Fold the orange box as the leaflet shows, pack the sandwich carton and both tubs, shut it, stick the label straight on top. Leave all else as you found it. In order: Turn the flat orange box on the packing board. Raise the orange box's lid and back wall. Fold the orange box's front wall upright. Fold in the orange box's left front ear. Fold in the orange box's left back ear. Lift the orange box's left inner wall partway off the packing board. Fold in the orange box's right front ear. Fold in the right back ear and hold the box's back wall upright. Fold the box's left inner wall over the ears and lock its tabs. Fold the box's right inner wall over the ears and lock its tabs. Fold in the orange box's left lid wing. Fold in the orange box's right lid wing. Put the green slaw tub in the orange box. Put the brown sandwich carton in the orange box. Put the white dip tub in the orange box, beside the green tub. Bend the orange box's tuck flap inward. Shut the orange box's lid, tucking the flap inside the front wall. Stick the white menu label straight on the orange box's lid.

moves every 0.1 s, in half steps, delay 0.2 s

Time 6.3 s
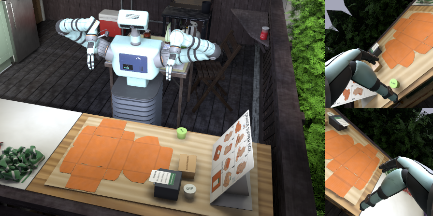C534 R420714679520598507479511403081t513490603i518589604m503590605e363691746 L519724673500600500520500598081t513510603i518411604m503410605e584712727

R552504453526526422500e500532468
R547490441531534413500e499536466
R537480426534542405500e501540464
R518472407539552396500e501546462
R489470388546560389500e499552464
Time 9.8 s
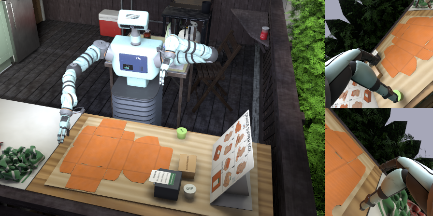C534 R386785604496595469489469405081t513490603i518589604m503590605e379744713 L509727660501600495530504595081t513510603i518411604m503410605e578713718

L427566439487520506500
L432578447487520508500
L435588452487518508500
R501498504 L440596460487516510500
L443602467489514510500
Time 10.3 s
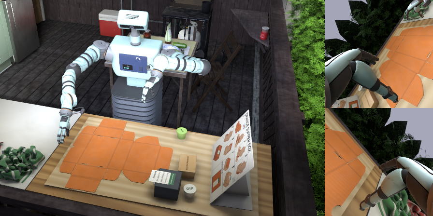C534 R386785604496595469489469405081t513490603i518589604m503590605e379744713 L489746641495599486548515586081t513510603i518411604m503410605e568725702

L448606473489512510500
L453608480489510510500
L458612485489508510500
L467594492491508507500
L482550498495504505500
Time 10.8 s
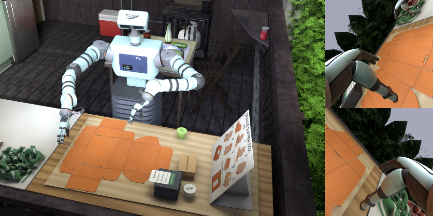C534 R386785604496595469489469405081t513490603i518589604m503590605e379744713 L474778632484596477556528578081t513510603i518411604m503410605e560749694

L494514503
hold
L501496504
hold
hold
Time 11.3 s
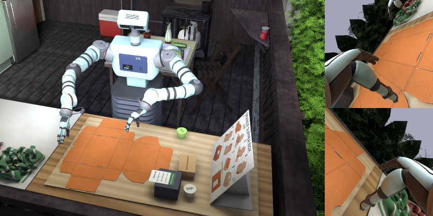C534 R386785604496595469489469405081t513490603i518589604m503590605e379744713 L471785631482595475557531576081t513510603i518411604m503410605e559754695

L500494502
L499494504
hold
hold
R503518508 L501518504
R505540507 L501542504
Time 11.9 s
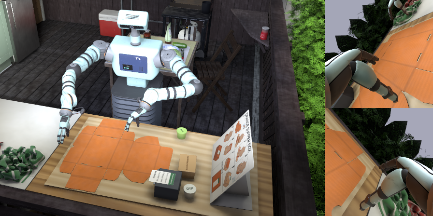C534 R386785604496595469489469405081t513490603i518589604m503590605e379744713 L471784632482595475557531576081t513510603i518411604m503410605e559754695

R507548507 L500550502
R507546507 L500548502
R507540507 L503542504
R505532507 L501534504
R503524508 L501526504
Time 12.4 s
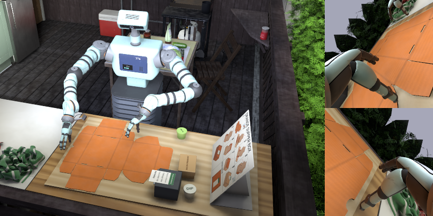C534 R388798605496595470489469405081t513490603i518589604m503590605e381751713 L472797632481595475557531576081t513510603i518411604m503410605e558762696

R503518508 L501520504
R503508508500500498500
hold
hold
hold
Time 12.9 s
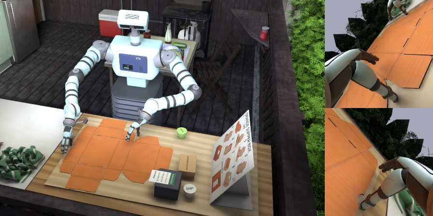C534 R388802605497595470489470405081t512491604i518589604m503590605e382753713 L472802632482595475557531576081t513510603i518411604m503410605e558765697

Rt502498499
Rt502497499 L498498500
R503502504 L493498493
R506502501 L488496485
R508500501t503496499 L485496482
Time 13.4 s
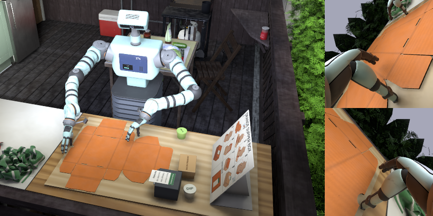C534 R388802605497595470489470405081t512491603i518589604m503590605e382753713 L471802632482595476557531576081t513511603i518411604m503410605e558765697

R508500503t505497499 L487496482
R510498503t506497499 L488494483
R511498505 L488494487
R511498519t506499500 L497496504e496496497
R513498537 L505496526
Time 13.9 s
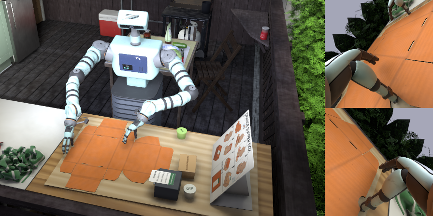C534 R390802605497595470489470405081t511488602i518589604m503590605e383753712 L468802626482595476557530576081t512512603i518411604m503410605e552764694

R516500560t507498500e433488529 L512496547t502498501
R519500578t507497499e426488538 L520498560
R522500588500498500500 L524498559500498500500t504498501
R524500590500496498500t505495498 L525498551t504498501
R524500588500496498500t506495498 L526500543t505497501
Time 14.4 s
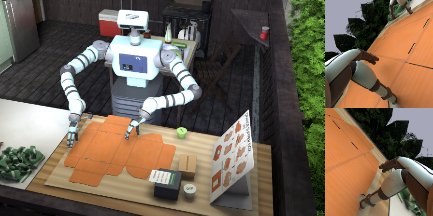C534 R394802621496595469490469405081t514491604i518589604m503590605e365750721 L472801638482595475557531576081t510512603i518411604m503410605e560764698

R524500588 L527500535500498500500
R526500585502496500500e462498533 L528500525
R527500583502494500500e468496531 L526502517500496500500
R529500581500494500500t502499499e473500528 L525502509
R530500577500496498500t500499499e479502525 L524500501t501500500
